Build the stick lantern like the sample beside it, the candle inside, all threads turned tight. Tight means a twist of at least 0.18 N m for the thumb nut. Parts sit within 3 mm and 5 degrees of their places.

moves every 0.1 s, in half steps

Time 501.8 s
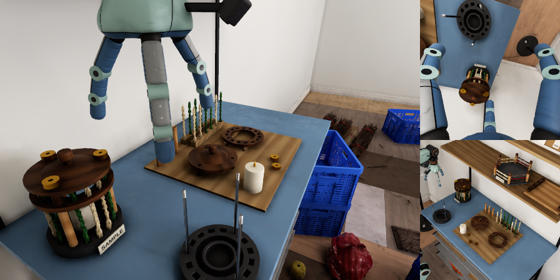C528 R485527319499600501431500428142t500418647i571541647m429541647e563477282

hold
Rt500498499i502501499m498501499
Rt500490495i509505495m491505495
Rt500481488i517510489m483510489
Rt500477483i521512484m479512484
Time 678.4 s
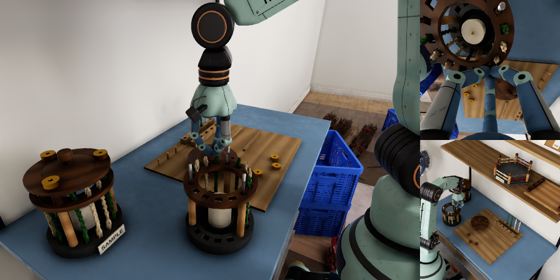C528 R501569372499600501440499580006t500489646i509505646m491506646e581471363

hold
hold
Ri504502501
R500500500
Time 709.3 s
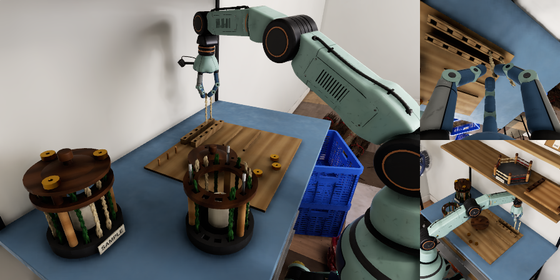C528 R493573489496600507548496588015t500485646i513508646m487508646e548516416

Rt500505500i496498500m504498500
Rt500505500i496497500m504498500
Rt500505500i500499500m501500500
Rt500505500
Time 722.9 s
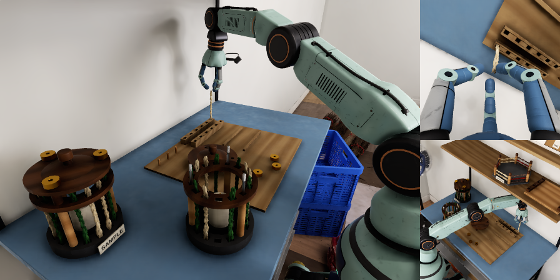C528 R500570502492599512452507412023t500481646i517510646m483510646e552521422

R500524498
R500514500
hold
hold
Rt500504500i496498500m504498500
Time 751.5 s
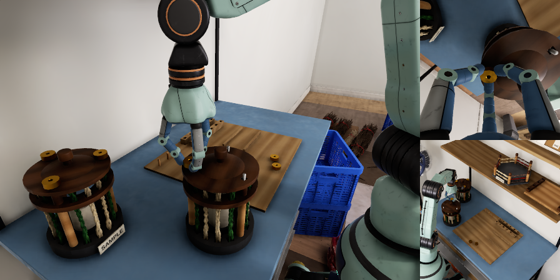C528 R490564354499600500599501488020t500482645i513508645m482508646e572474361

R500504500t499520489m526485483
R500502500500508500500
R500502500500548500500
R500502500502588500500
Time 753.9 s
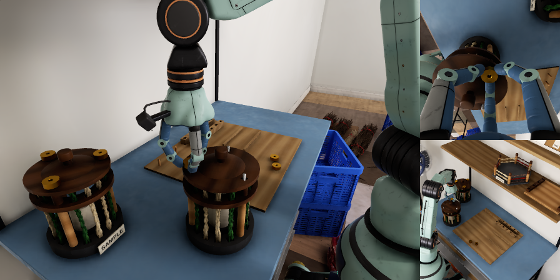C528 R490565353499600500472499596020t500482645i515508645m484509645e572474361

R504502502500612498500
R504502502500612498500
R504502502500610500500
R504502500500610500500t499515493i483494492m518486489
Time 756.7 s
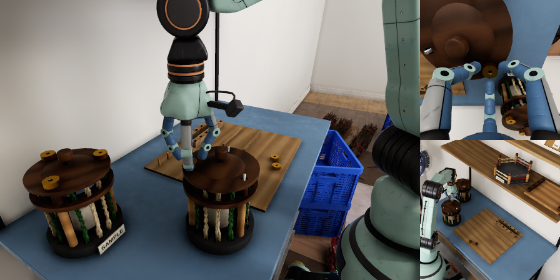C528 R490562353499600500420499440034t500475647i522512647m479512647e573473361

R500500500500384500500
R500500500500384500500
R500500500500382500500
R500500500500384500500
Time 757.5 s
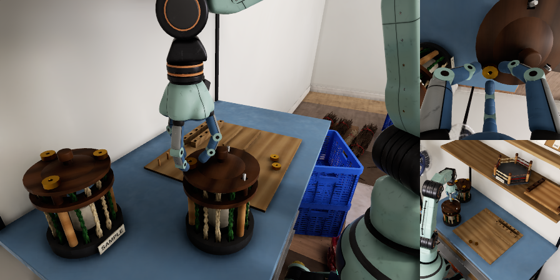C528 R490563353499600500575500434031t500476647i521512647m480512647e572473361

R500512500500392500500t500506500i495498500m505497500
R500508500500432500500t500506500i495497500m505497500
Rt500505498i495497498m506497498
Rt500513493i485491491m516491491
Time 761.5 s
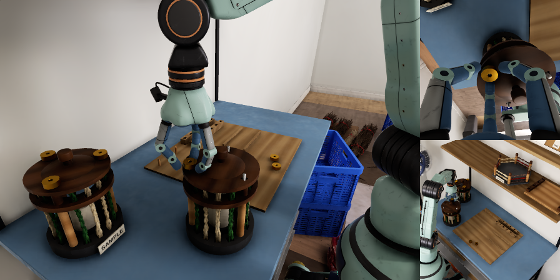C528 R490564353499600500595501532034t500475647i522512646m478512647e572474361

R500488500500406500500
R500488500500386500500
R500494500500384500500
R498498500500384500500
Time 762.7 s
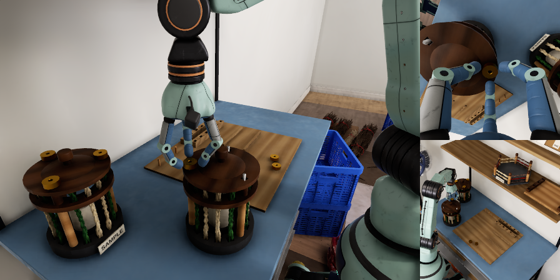C528 R490562353499600500403499524035t500475647i522512646m478513647e573473361

R500500500500384500500
R500500500502382500500
R500500500502384500500
R500500500500382500500
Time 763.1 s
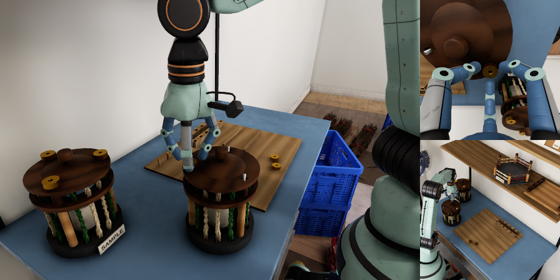C528 R490562353499600500420499440035t500475647i522512646m478513647e573473361

R500500500500384500500
R500500500500384500500
R500500500500380500500
R500500500500382500500
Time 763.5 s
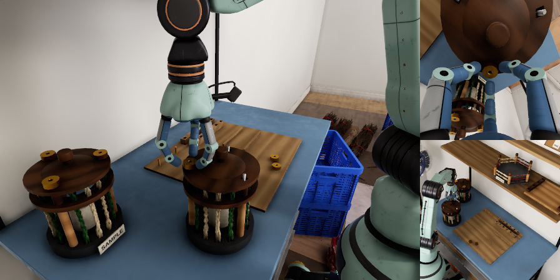C528 R490562353499600500496500400035t500475647i522512646m478513647e573473361

R500500500500382500500
R500502500502382500500
R500506500502384500500t500505500i495498500m504497500
R500510500500384500500i491495500
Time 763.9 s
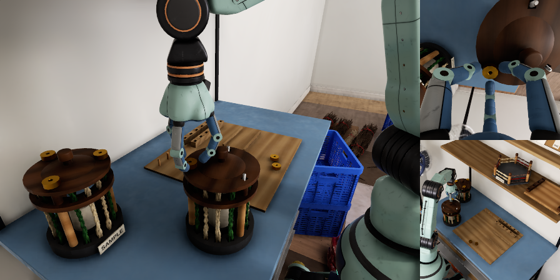C528 R490563353499600501575501434033t500476647i521512646m479512647e572473361

R500512500498392500500t500505500i496498500m505497500
R500508500500430500500t500505500m505497500
Rt500501500i499499500m501500500
Rt500508496i489493495m510495495
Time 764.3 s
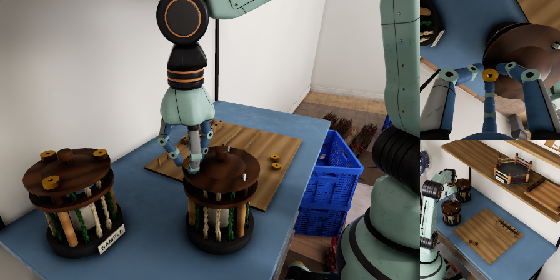C528 R490564353499600501598501481025t500480647i517510647m482510647e572474361

Rt500515492i480488489m519490489
R500500500500508500500t500516492i480488488m520490488
R500500500500548500500t500515493i481489489
R500500500500594500500
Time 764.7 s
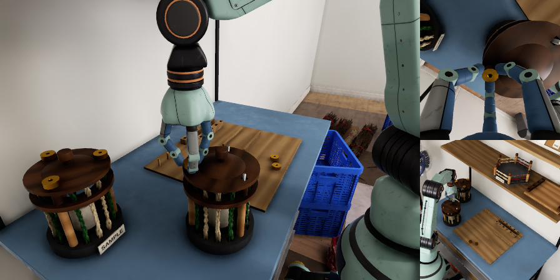C528 R490565353500600501594501466021t500481646i516508646m484509646e572474361

R500500500500614500500t500516492i479489487m520489488
R500500500500618500500t500518491i476488485m522487486
R500500500500620500500t500520490i473487483m524485484
R500500500500616500500t500520489m524484483
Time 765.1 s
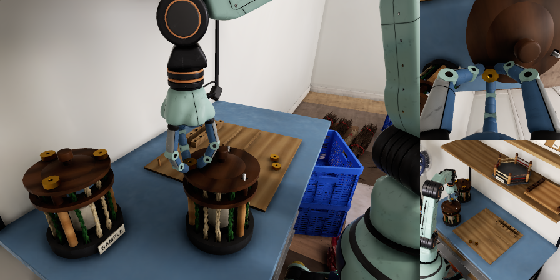C528 R490565353500600500534500406021t500482646i516507646m485510646e572474361

R500500500500616500500
R500500500500618500500i472489483
R500498500500616500500
R498498500500618500500
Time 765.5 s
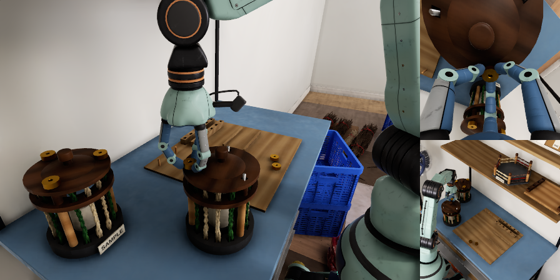C528 R490565353499600500448500414020t500482646i516507646m485510646e572474361

R498500500500618500500
R498500500500618500500t500519490m523483484
R498498500500618500500
R498498500500618500500i472490483
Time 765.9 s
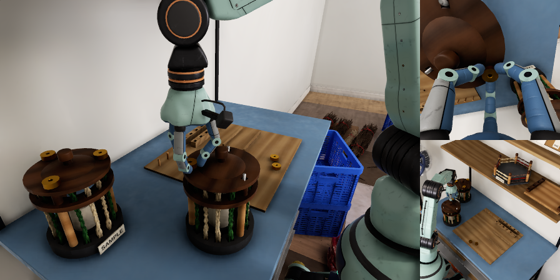C528 R490565353499600500401499487020t500482646i516507646m484510646e572474361

R500500500502616500500
R500500502502618500500
R500500502500620500500
R500498502500620500500
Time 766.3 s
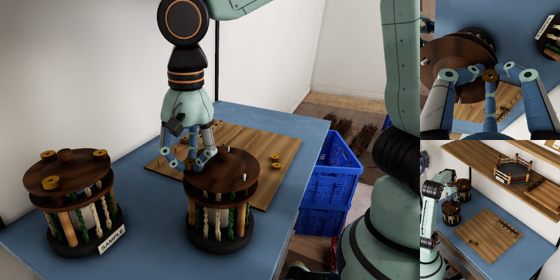C528 R490565353499600500427499568020t500482646i516508646m484510646e572474361

R500498502500618500500
R500500502500618500500
R500500502500620500500i472491483m524483483
R502500502500616500500
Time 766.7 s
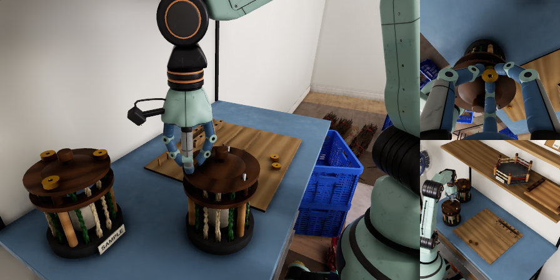C528 R490565353499600500506500600020t500482646i515508646m484510646e572474361

R502500502500618500500
R502498500500618500500t500515493i479491488m519487489
R502498500500620500500t500505498i492497497m507496497
R502500500500608500500t500499500i501499500m500502500
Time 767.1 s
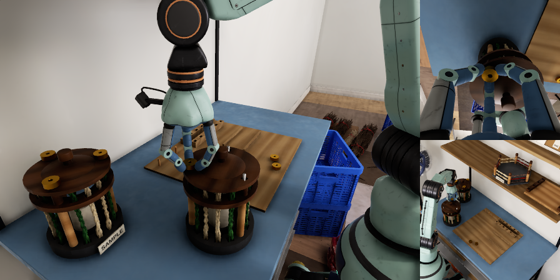C528 R490565353499600500582501557022t500481646i515510646m483509646e572474361

R502500500500566500500t500497500i503501500m498502500
R500500500500524500500t500496500i504502500m497502500
R500500500
Ri503502500
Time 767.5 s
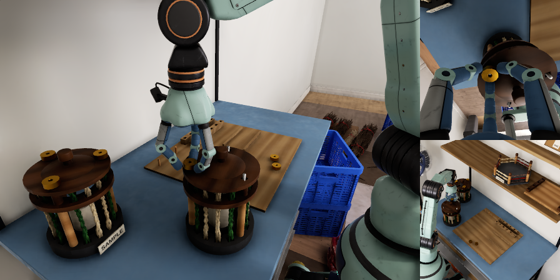C528 R490565353499600500595501530030t500477647i519511647m480511647e572474361

R500500500500492498500m499501500
R500494500500450500500t500499500m499501500
R500488500500406500500i501501500
R500488500500388500500
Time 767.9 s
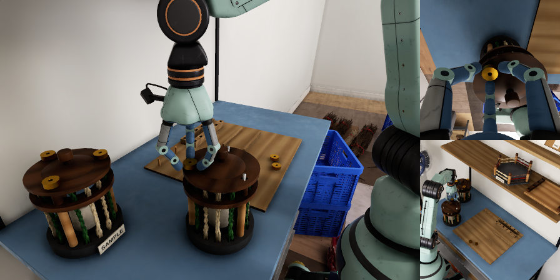C528 R490564353499600500578500562033t500476647i521512647m479512647e572474361

R500492500500382500500m499500500
R500498500500384500500
R500500500500382500500
R500500500500384500500
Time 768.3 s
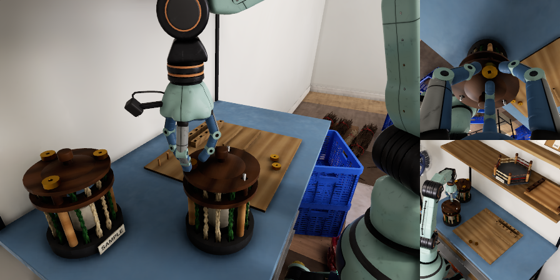C528 R490563353499600500502500600034t500476647i522512647m478512647e572473361

R500500500500380500500
R500500500500380500500
R500500500500384500500
R500500500500384500500
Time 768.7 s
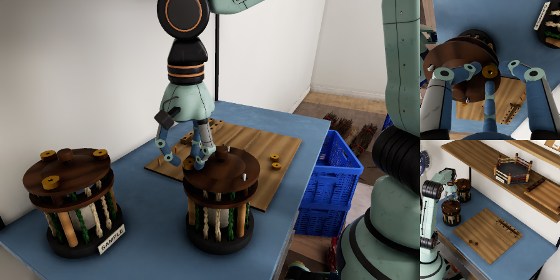C528 R490563353499600501423499564034t500476647i522512647m478512647e573473361

R500500500500382500500
R500500500500384500500
R500500500500382500500
R500500500500382500500
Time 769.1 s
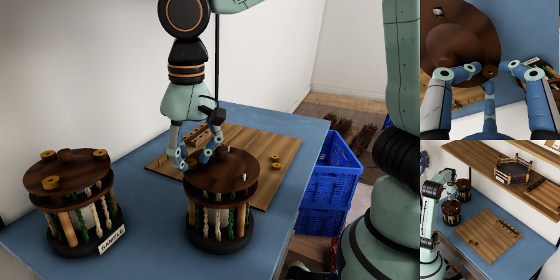C528 R490563353499600500402499480034t500476647i522512647m478512647e573473361

R500500500500384500500
R500500500500384500500
R500500500500384500500
R500500500502382500500
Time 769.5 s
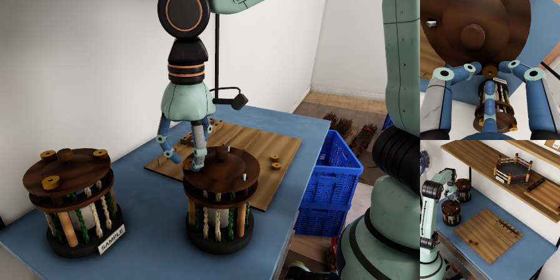C528 R490563353499600500453499412034t500476647i522512647m478512647e573473361

R500500500502382500500
R500500500500382500500
R500500500500384500500
R500502500500382500500
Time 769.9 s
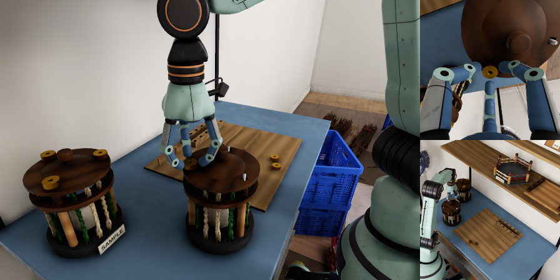C528 R490563353499600500539500408034t500476647i522512647m478512647e573473361

R500506500500382500500t500505500i496498500m505498500
R500510500500380500500
R500512500500390500500t500505500i496498500m505497500
R500508500500432500500t500501500i496497500m505497500
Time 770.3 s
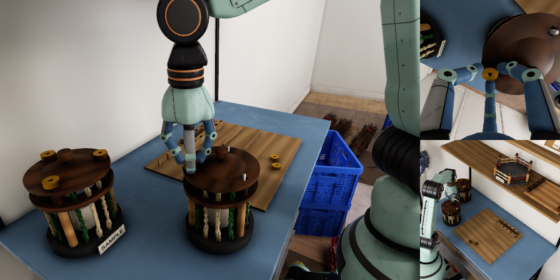C528 R490564353499600500595501470026t500479647i518511647m482510647e572474361

R500504500500474500500i496497500m501500500
Rt500504498i496497498m506498497
Rt500513494i486492492m516492491
R500500500500510500500t500517493i481489489m521489488
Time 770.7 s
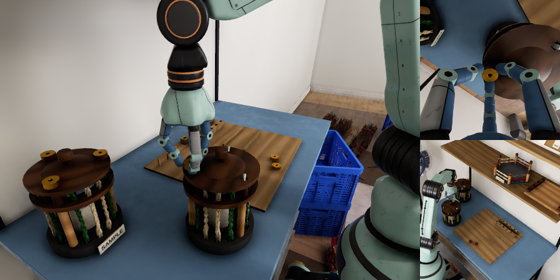C528 R490565353499600500598501481022t500481646i516509646m483509646e572474361

R500500500500550500500t500515493i482489489
R500500500500594500500
R500500500500612500500t500515492i480489488m520489488
R500500500500616500500t500517491i478488486m522488486
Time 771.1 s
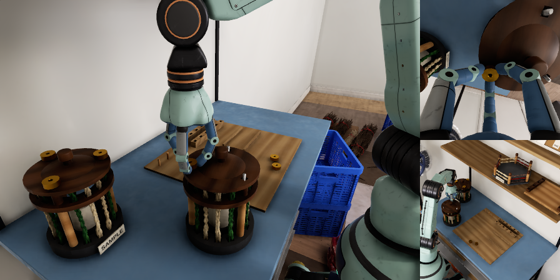C528 R490565353499600500571501430021t500482646i516509646m484509646e572474361

R502500500500618500500t500519490i475486484m525487484
R502500500500620500500t500520489i474485482m526486483
R502500500500618500500
R500498500500618500500
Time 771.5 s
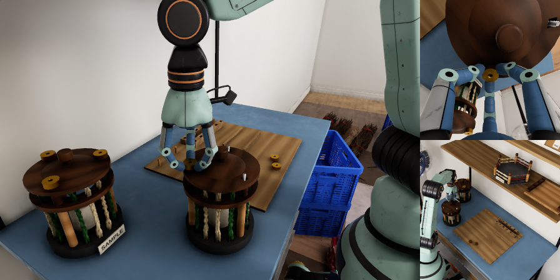C528 R490565353499600500491500400020t500482646i516509646m484508646e572474361

R500498500500618500500
R500500500500618500500
R500500500500616500500
R500498500500618500500
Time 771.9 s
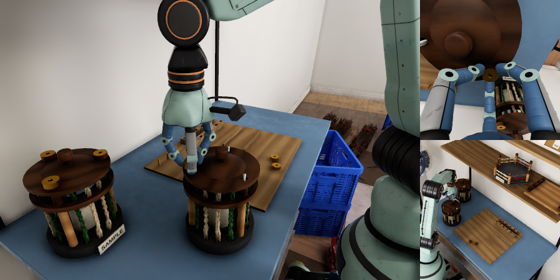C528 R490565353499600501417500444020t500482646i516509646m484508646e572474361

R500498500500620500500
R500500500500618500500
R500500500500616500500
R500498500500620500500
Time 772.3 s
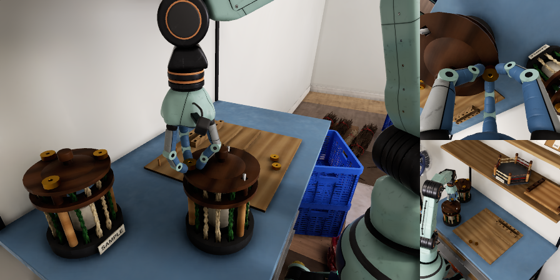C528 R490565353499600501404499529020t500482646i516509646m484508646e572474361

R500498500500620500500
R498500500500616502500
R498500500500618502500
R498498500500616500500
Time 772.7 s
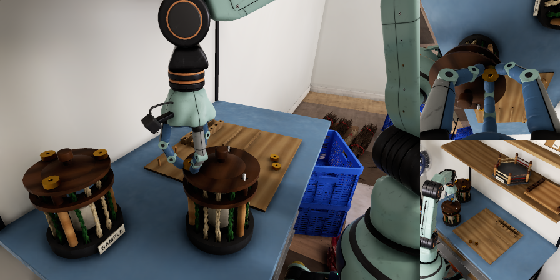C528 R490565353499600500463499593020t500482646i516509646m484508646e572474361

R498500500500618500500
R500500500500620500500
R500498502500618500500t500520490m526488484
R498498502500618500500t500515493i480489488m520491489
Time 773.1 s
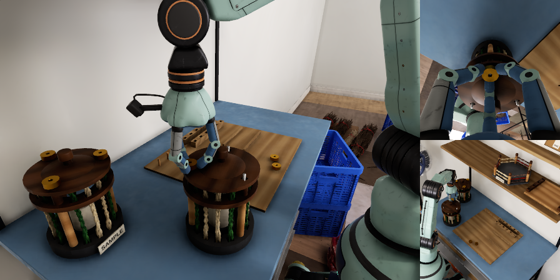C528 R490565353499600500549500587020t500482646i516509646m484508646e572474361

R500500502500618500500t500505498i493496497m507497497
R500500502500608500500t500499500i501501500m499500500
R500500502500568500500t500497500i502502500m497501500
R500500500502524500500t500496500i503502500m497502500
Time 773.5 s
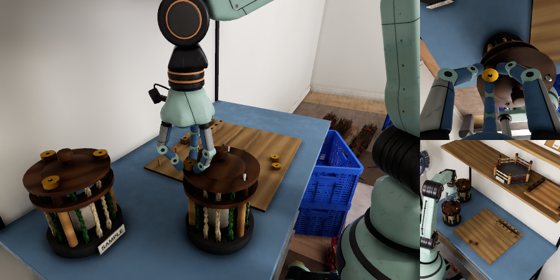C528 R490565353499600500595501532025t500479646i518510646m482510647e572474361

R500500500i503502500
R500500500500500500500
R500498500500492500500t500499500m498501500
R500492500500450500500t500499500i501501500
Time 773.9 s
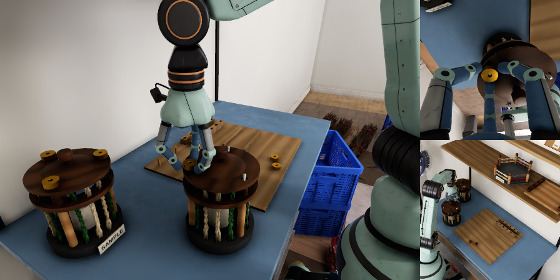C528 R490565353499600501595501533031t500477646i520512646m480511647e572474361

R500488500500406500500t500499500m499501500
R500490500500388500500t500499500
R500494500500384500500i501500500
R500498500500382500500m500501500
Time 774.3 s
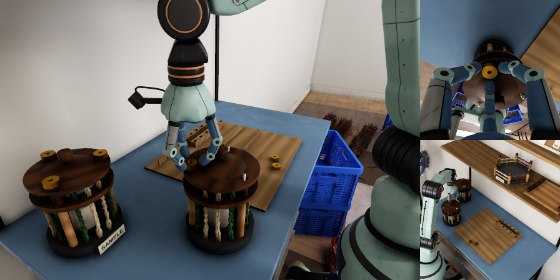C528 R490563353499600501544500590033t500475646i521512646m479512647e573473361

R500500500500384500500
R500500500500384500500
R500500500500382500500
R500500500500380498500
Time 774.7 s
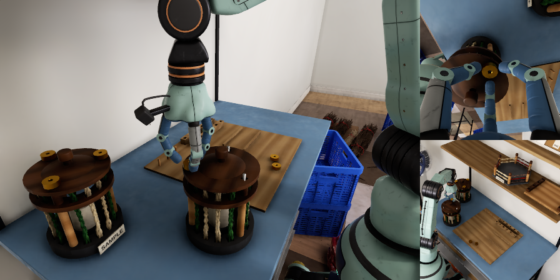C528 R490563353499600500458499591034t500475646i522512646m479512647e573473361

R500500500500382498500
R498500500500384500500
R500500500500384500500
R500500500500384500500
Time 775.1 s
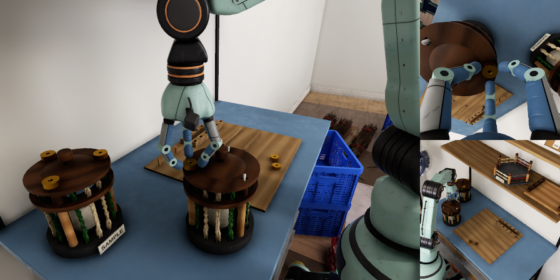C528 R490563353499600500403499525034t500475646i522512646m479512647e572473361

R500500500500382500500
R500500500500382500500
R500500500500382500500
R500500500500382500500
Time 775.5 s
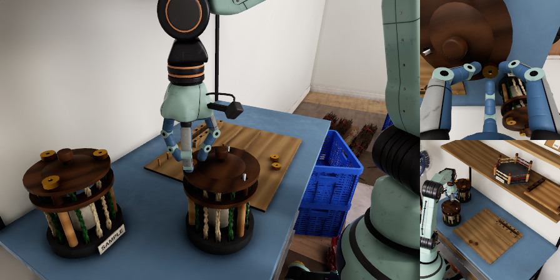C528 R490563353499600500420499440034t500475646i522512646m479512647e573473361

R500500500500382500500
R500500500500382500500
R500500500500384500500
R500500500500382500500
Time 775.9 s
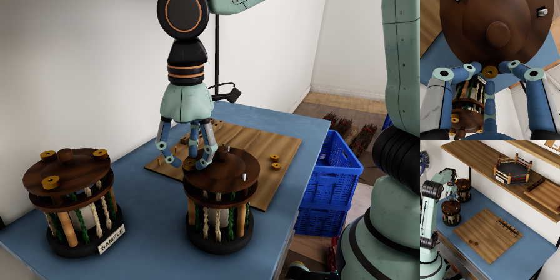C528 R490563353499600500496500400034t500475646i522512646m479512647e572473361

R500500500500384500500
R500502500500384500500
R500506500500382500500t500506500i495497500m504497500
R500510500500384500500t500510500i491495500
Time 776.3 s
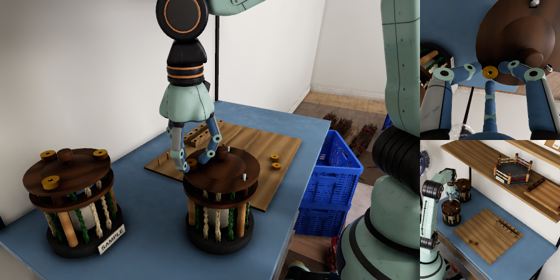C528 R490563353500600500576500434031t500477646i520512646m480512647e572474361

R500512500500392502500t500505500i496498500m504497500
R500508500500432502500t500499500i498499500m505497500
R502504500500476500500t500505498i494495497m507497497
R500502500t500514494i484489491m517492491
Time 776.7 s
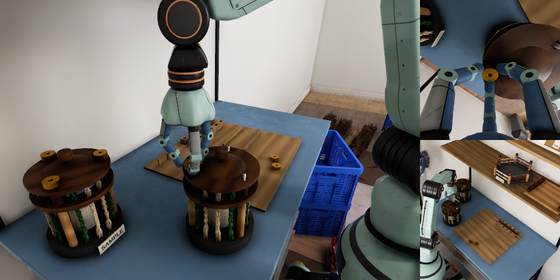C528 R490565353499600500598501481024t500480647i517510647m482509647e572474361

Rt500522489i476484484m525488484
R500500500500508500500t500522488i474483482m526487483
R500500500500548500500i475483482m525486483
R500500500500592500500
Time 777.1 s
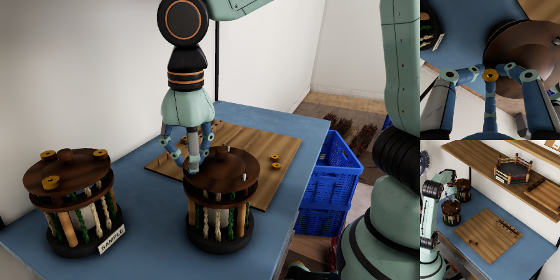C528 R490565353499600500594501466020t500482646i515510646m485510646e572474361

R500500500500614500500m524485484
R500498500500614500500
R500498500500618500500
R500500500500616500500
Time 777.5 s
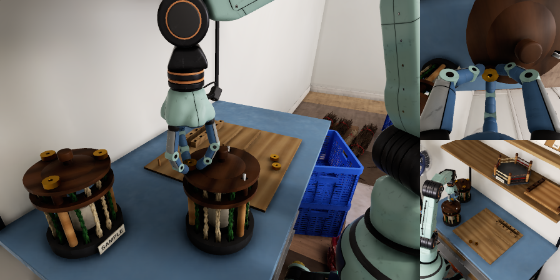C528 R490565353499600500535500406020t500482646i515510646m485510646e572474361

R500498500500616500500
R500498500500614500500
R500500500500616500500
R500498500500616500500
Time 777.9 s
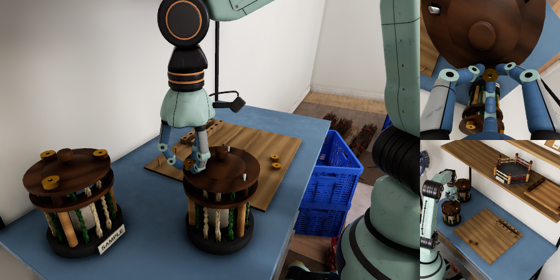C528 R490565353499600500450500413020t500482646i515510646m485510646e572474361

R500498500500616500500
R500498500500616500500i476482483m523484484
R500498500500616500500
R500500500500618500500
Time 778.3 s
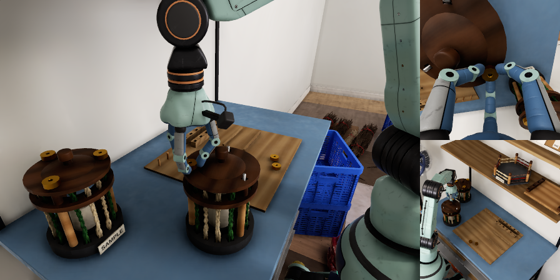C528 R490565353500600501401500483020t500482646i516509646m485510646e571474361

R500498500500616500500
R500498500500616502500
R500500500500616502500
R500498500500616500500
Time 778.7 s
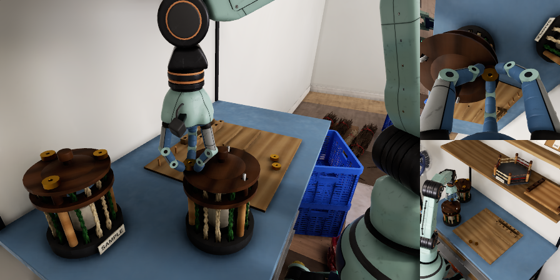C528 R490565353499600500424499564021t500482646i516508646m485510646e572474361

R500498500500618500500
R500498500500616500500i474485482m522483484
R498498500500616500500
R498498500500608500500i472487482m520483485
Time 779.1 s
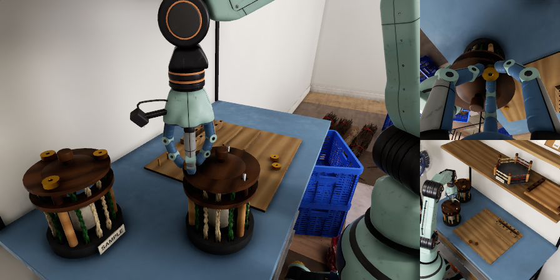C528 R490565353500600500501500600020t500482646i519505646m487510645e572474361

R496498500502568502500
Ri470490482m518483486
R496498502500504500500
hold
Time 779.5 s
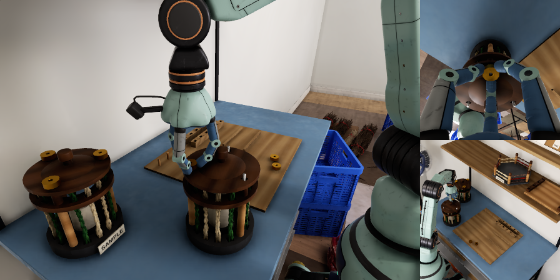C528 R490565353500600500530500595021t500482646i519505646m487510645e572474361

Rt501521489i469492482m517481486
R496498502500506502500
R496498502500530502500
R496498502500548500500
